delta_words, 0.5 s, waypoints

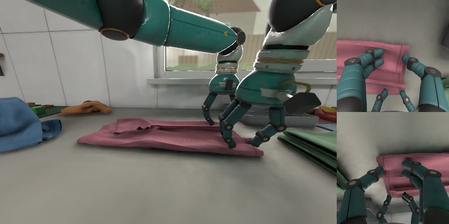R 169 125 228, -4 98 21, -99 -6 9, 37, tips 0 -28 145, 12 26 147, -12 26 147. L 172 125 358, -1 100 0, 99 1 -10, 37, tips 0 28 145, 12 -26 146, -12 -27 146. Base. Head 5 15. Camera 933, 0 26 97, 100 0 0

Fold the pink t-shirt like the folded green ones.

R down 9 tipleft 1 close 1t500501500i500500500m500500500 L down 9 away 1 tipleft 1 open 1t500500500i500500500m500499500 B500500500 E500501
